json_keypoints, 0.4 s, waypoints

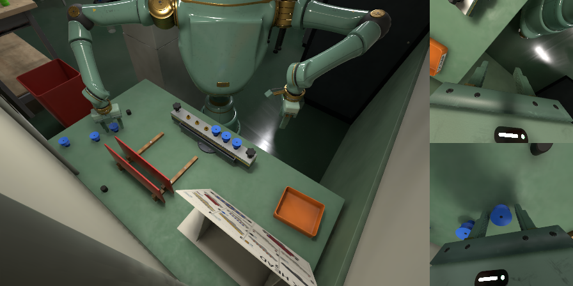R 294 -513 875, 0 -1 -100, -34 94 -1, 56. L 399 217 1032, 0 0 -100, -99 17 0, 56. Base. Camera 954 -85 1657, -58 4 -81, 4 100 2
{"right": {"points": [293.7, -511.9, 994.7, 306.9, -549.1, 875.2, 281.2, -477.6, 874.2]}, "left": {"points": [399.3, 217.3, 1152.2, 362.1, 223.7, 1032.2, 436.7, 210.8, 1032.2]}, "base": [0.0, 0.0, 0.000]}

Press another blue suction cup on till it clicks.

{"right": {"points": [293.9, -510.7, 996.0, 302.2, -534.1, 876.3, 286.5, -490.5, 875.7]}, "left": {"points": [399.4, 217.4, 1152.1, 362.1, 223.7, 1032.1, 436.8, 210.8, 1032.1]}}
